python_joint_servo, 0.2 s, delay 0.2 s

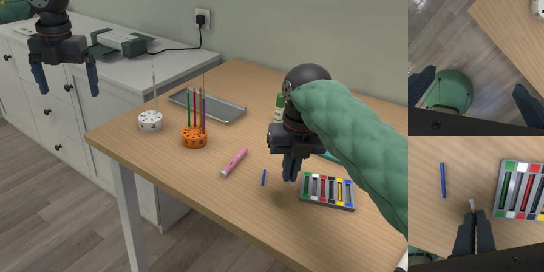R joints -37 93 42 108 94 -93 13, 614 -644 856, 0 1 -100, 13 -99 -1, 5. L joints 102 15 -84 95 -77 98 -98, 705 -137 990, 0 0 -100, 0 -100 0, 110. Torso joints 459. Camera 40 -518 1338, 82 9 -56, 10 -99 0
right.servo_j([-0.650, 1.628, 0.736, 1.889, 1.645, -1.628, 0.228])
right.gripper.move(0.005)
left.servo_j([1.787, 0.269, -1.464, 1.666, -1.352, 1.709, -1.717])
left.gripper.move(0.110)
torso.move(0.459)

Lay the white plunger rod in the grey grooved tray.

right.servo_j([-0.740, 1.632, 0.794, 1.756, 1.622, -1.606, 0.425])
right.gripper.move(0.000)
left.servo_j([1.785, 0.270, -1.465, 1.669, -1.353, 1.708, -1.716])
torso.move(0.461)
